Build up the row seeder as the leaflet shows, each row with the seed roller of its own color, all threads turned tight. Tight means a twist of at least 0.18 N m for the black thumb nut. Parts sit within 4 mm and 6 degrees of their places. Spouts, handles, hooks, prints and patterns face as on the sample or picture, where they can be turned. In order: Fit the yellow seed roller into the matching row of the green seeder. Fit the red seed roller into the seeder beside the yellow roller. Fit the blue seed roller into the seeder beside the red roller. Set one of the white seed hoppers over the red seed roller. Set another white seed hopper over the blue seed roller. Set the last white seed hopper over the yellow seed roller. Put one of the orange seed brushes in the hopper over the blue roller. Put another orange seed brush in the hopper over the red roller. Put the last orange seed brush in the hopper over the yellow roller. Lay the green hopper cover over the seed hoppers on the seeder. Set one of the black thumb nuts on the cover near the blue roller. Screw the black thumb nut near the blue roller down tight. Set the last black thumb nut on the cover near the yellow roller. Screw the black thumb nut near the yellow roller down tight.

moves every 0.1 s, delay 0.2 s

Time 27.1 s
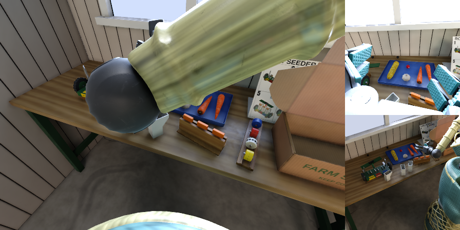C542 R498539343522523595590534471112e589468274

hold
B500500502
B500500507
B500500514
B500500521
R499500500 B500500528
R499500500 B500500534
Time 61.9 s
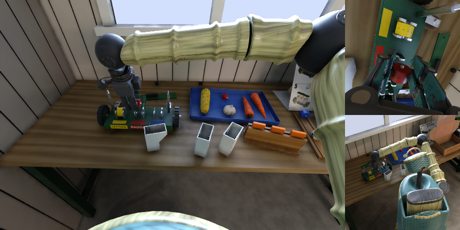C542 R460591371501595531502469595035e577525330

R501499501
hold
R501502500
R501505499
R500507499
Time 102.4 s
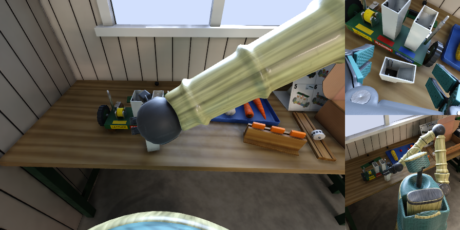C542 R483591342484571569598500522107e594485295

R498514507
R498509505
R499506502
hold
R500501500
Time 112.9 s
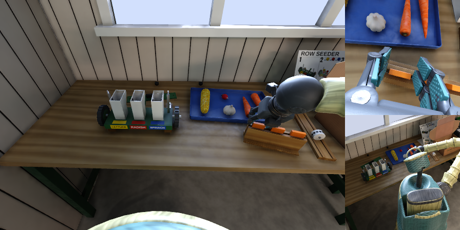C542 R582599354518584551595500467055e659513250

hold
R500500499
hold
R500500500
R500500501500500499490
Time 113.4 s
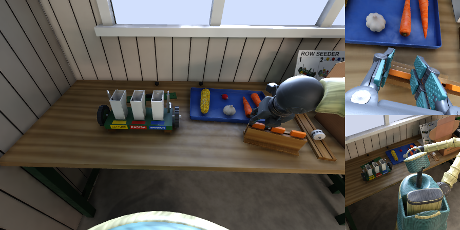C542 R582599354517584552595500467042e659513250

hold
R499500500500500500500
hold
hold
R500498500
R500494500
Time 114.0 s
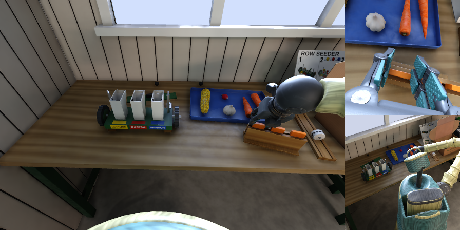C542 R582599354518584552595500467041e659513250

R500486500
R499479500
R499469500
R497462500e496488489
R482461503500499500500
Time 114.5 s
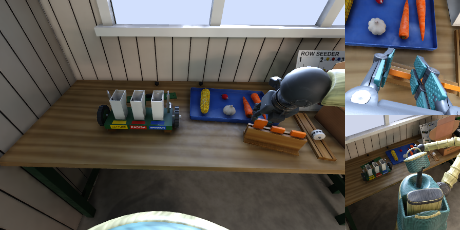C542 R582594354518584552595500468041e659511248

R465465507500497500500
R450474510500496499500
R442482510499495500500
R439488511500495500500e464478538
R438489512500494501500
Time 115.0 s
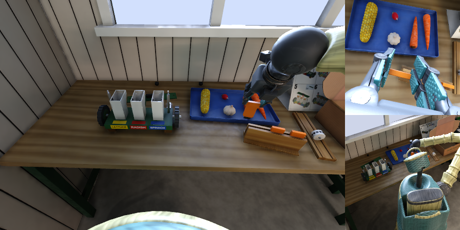C542 R566575357516584552596499471041e650500252

R438489511500493501500
R438488511500493500500
R437488511500493500500
R438488512500493501500e460490531
R439487512501494501500e459492529
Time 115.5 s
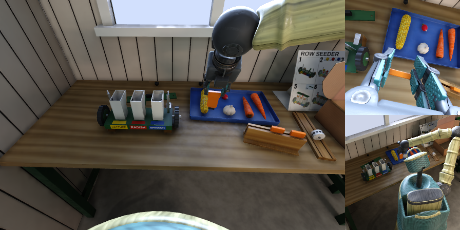C542 R532568363510584553598499482041e628488271

R439487511501494501500e458492527
R440488511501494500500e457493525
R443490510501495500500
R452495509501496501500
R463499507501496501500
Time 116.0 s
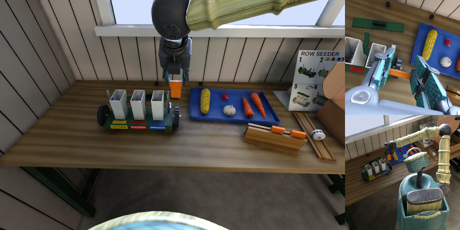C542 R499561369504584554600499493041e604483287

R476505505
R487511503
R495510501
R499506500
R500503500
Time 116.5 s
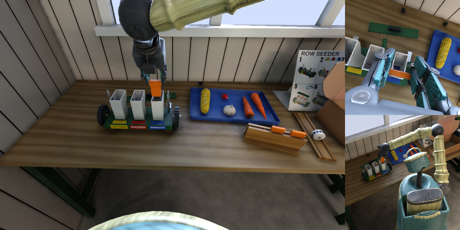C542 R484564372501584554600500497041e590482295

R500501500
hold
R501500500
R501500500
hold
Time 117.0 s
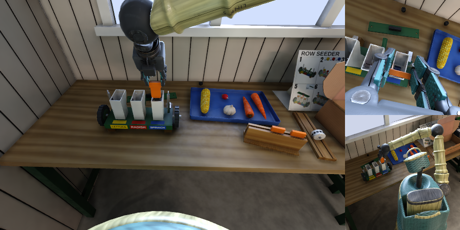C542 R483565372501584554600500497041e589483295

R500501500
R501503500
R502506500
R501507500
R500506500
R500505500
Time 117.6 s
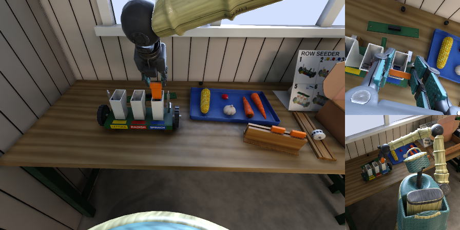C542 R484566372501584554600500497041e590483295

R500504500
hold
hold
hold
R500504500
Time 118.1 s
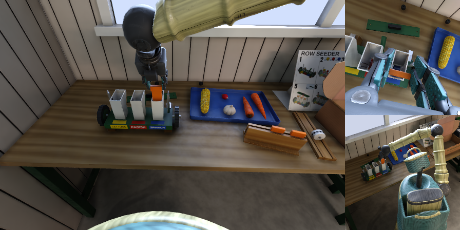C542 R484569372501584554600500498041e590484296

R500509500
R500514500
R500516500
R500515500
R500514500
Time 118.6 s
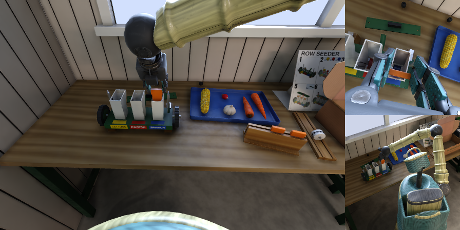C542 R484573372501584554600500497041e589485297

R500510500
R500506500
R500503500
hold
hold
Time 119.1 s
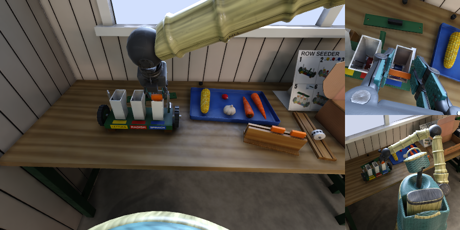C542 R484578372501584555600501497041e588486300

R502502500500500499513
hold
hold
hold
R499498499
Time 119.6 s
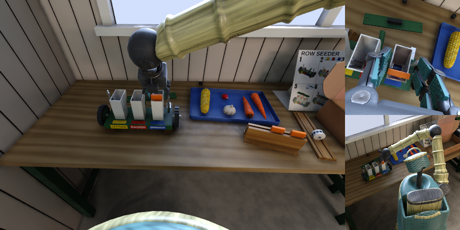C542 R484579372501584555600500497055e588486300

R499495499
R500491498
R506482495
R516476491500501500500
R535481487500503500500
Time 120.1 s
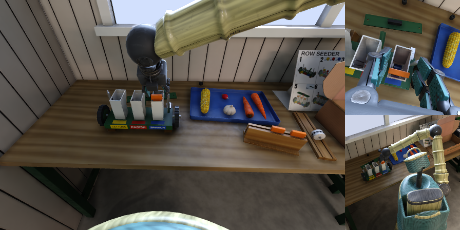C542 R485576372501584555600500497055e588485299

R553492485499504500500
R563500485499504500500
R565504485499505500500e553508470
R564506486499506500500e551511470
R564509488499506499500e548512468
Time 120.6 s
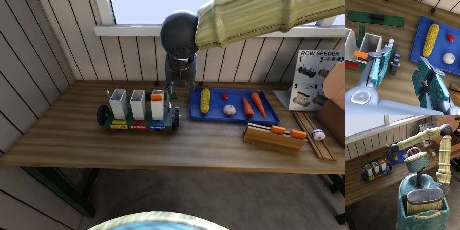C542 R505570365504584554600500493055e607483286

R565510489499506499500e546514466
R565510489500506500500e545516464
R565509488500506500500e544518462
R564510487500507499500e541520461
R563510487500507499500
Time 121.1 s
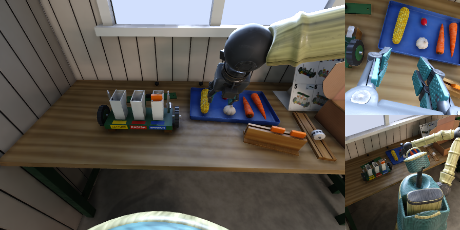C542 R544575358509584553598501481055e634491268

R563510486500506499500
R562511483500505499500
R561513482500505499500
R556514484500505499500e531532458
R546516487500504499500
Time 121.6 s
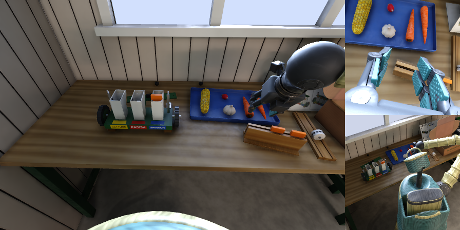C542 R575580351515584552596500472055e655504244

R530515492
R514511497
R504505500
R501502501500501500500
R500500500
